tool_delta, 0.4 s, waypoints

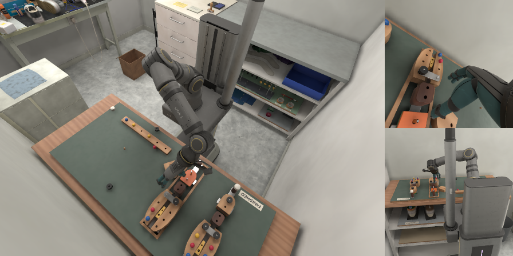R -27 676 227, 0 100 -1, -89 -1 -45, 75, tips 12 -4 104, 18 83 105, 3 83 105. Base. Camera 773, 5 82 57, 100 -7 0

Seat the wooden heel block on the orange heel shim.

R428478534500499510499t500500500i500500500m500500500 B500500500
